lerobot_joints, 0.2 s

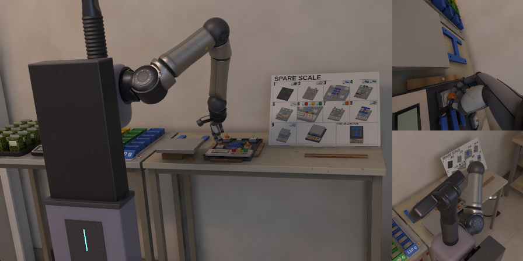R joints 141 41 -10 121 -30 17 -44, 441 -271 44, 10 -17 -98, 87 50 0, 12, tips 13 27 104, 20 51 105, 6 52 105, -8 36 47. Torso joints 766. Base. Camera -1246 -754 550, 92 31 -25, 30 -95 -8
{"j1.pos": 141.0, "j2.pos": 41.0, "j3.pos": -10.3, "j4.pos": 121.1, "j5.pos": -29.7, "j6.pos": 16.9, "j7.pos": -44.4, "grip.pos": 15, "thumb_x.pos": 12.8, "thumb_y.pos": 27.2, "thumb_z.pos": 104.1, "index_x.pos": 20.1, "index_y.pos": 50.7, "index_z.pos": 105.2, "middle_x.pos": 5.5, "middle_y.pos": 52.3, "middle_z.pos": 105.2, "ring_x.pos": -8.4, "ring_y.pos": 35.7, "ring_z.pos": 47.5, "t1.pos": 765.7, "forward.pos": 0.0, "left.pos": 0.0, "turn_left.pos": 0.0}

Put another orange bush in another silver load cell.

{"j1.pos": 139.0, "j2.pos": 41.3, "j3.pos": -9.4, "j4.pos": 120.4, "j5.pos": -29.9, "j6.pos": 17.8, "j7.pos": -44.5, "grip.pos": 0, "thumb_x.pos": 12.8, "thumb_y.pos": 33.8, "thumb_z.pos": 102.2, "index_x.pos": 19.4, "index_y.pos": 49.0, "index_z.pos": 104.8, "middle_x.pos": 5.3, "middle_y.pos": 46.9, "middle_z.pos": 103.2, "ring_x.pos": -8.4, "ring_y.pos": 35.7, "ring_z.pos": 47.6, "t1.pos": 765.7, "forward.pos": 0.0, "left.pos": -0.1, "turn_left.pos": 0.0}
